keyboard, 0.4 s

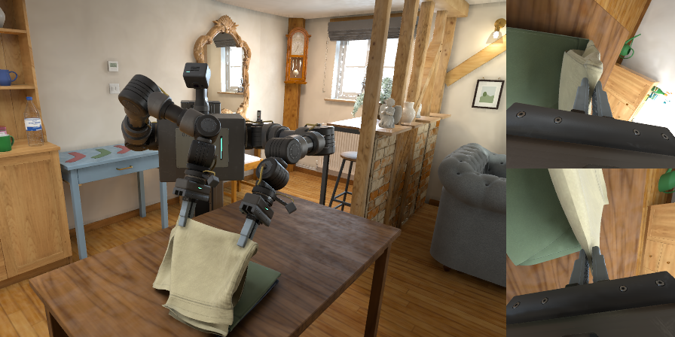R -186 427 889, -19 90 -39, -49 -43 -76, 8. L -11 430 781, -36 75 -56, -40 -66 -63, 7. Base. Camera 612, 1 28 96, 100 -3 0

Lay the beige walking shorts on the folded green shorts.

R> d16 f17 w25 i1 x3 L> d16 f18 w25 i1 l1 x3
